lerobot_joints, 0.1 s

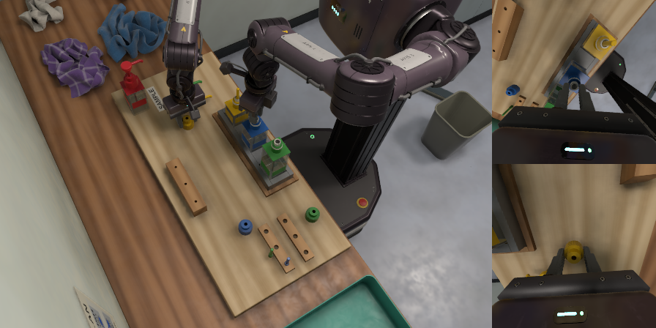R joints 94 25 -127 84 -55 7 60, 512 -159 53, 0 0 -100, 100 0 0, 36. L joints 110 12 -112 112 -67 11 128, 379 4 192, 0 0 -100, -86 -50 0, 19. Torso joints 788. Base. Camera 770 558 1168, -26 -40 -88, -86 50 3
{"right_j1.pos": 94.1, "right_j2.pos": 24.8, "right_j3.pos": -126.9, "right_j4.pos": 84.1, "right_j5.pos": -55.5, "right_j6.pos": 7.0, "right_j7.pos": 60.1, "right_grip.pos": 33, "left_j1.pos": 109.9, "left_j2.pos": 12.4, "left_j3.pos": -112.1, "left_j4.pos": 111.7, "left_j5.pos": -66.8, "left_j6.pos": 11.3, "left_j7.pos": 128.1, "left_grip.pos": 17, "t1.pos": 788.1, "forward.pos": 0.0, "left.pos": 0.0, "turn_left.pos": 0.0}

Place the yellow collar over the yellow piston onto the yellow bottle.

{"right_j1.pos": 95.4, "right_j2.pos": 25.4, "right_j3.pos": -126.3, "right_j4.pos": 85.5, "right_j5.pos": -56.5, "right_j6.pos": 7.3, "right_j7.pos": 60.1, "right_grip.pos": 27, "left_j1.pos": 111.0, "left_j2.pos": 13.1, "left_j3.pos": -111.0, "left_j4.pos": 112.3, "left_j5.pos": -67.8, "left_j6.pos": 12.6, "left_j7.pos": 128.2, "left_grip.pos": 17, "t1.pos": 788.2, "forward.pos": -0.1, "left.pos": 0.1, "turn_left.pos": 0.0}
